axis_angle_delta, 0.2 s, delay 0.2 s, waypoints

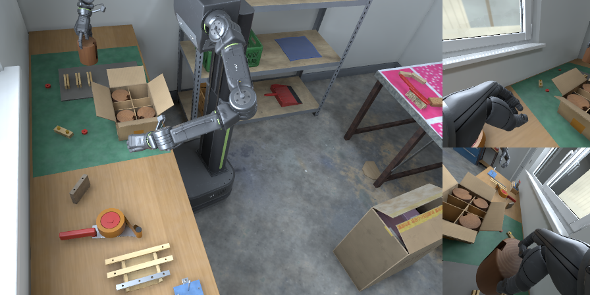R 473 -362 311, 0 0 -100, 58 82 0, 52, tips 14 -1 104, 17 35 53, 1 93 106, -9 32 50, -18 32 45. L 475 321 302, -19 -54 -82, -94 34 0, 7, tips 17 -29 105, 18 -49 105, 3 -49 105, -11 -50 102, -23 -57 92. Base. Camera 730 1180 1336, -39 -52 -76, -87 48 12

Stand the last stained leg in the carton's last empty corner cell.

right position: -0.9 2.9 1.6; rotation: 0.01 -0.04 1.00 11.7; gripper: 3.8; thumb: -0.1 1.8 0.0; index: 0.0 -0.1 0.0; middle: 0.1 -1.8 0.2; ring: 0.0 -0.1 0.0; little: 0.1 -0.1 0.0
left position: -0.1 0.1 0.0; rotation: -0.30 0.47 0.83 0.4; gripper: 0.8; thumb: 0.0 0.0 0.0; middle: 0.0 0.0 0.0; ring: 0.0 0.0 0.0; little: 0.0 0.0 0.0
base: 0.0 0.0 0.0
